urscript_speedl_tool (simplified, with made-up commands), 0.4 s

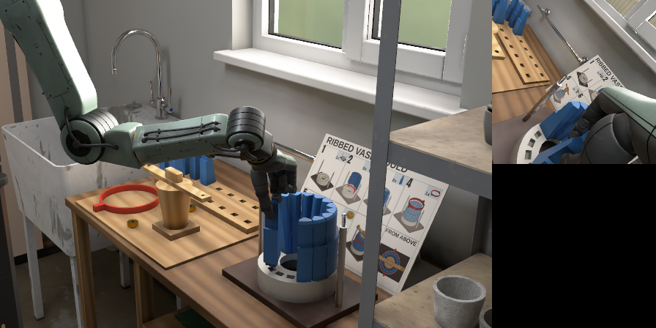R 63 589 1292, 12 99 3, 42 -7 90, 10, tips 19 36 148, 21 75 150, 8 54 75, -13 51 67. Camera 814, 0 35 94, 100 0 0

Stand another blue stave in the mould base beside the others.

speedl(in_tool([-0.082, -0.037, 0.005, 0.00, 0.02, -0.03]), a=5)
rq_move(255)
set_thumb([0.000, 0.000, 0.000])
set_index([0.000, 0.000, 0.000])
set_middle([0.000, 0.000, 0.000])
set_ring([0.000, 0.000, 0.000])
